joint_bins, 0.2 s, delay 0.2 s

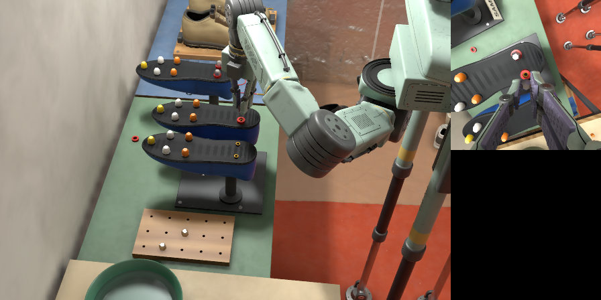R joints -66 113 62 125 -124 -98 -133, 555 -28 994, 0 1 -100, -91 40 0, 14. Torso joints 600. Base. Camera 467 1027 1869, 9 -71 -70, -99 -12 0

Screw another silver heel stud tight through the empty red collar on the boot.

128 127 129 130 129 129 127 1 128 128 128 128
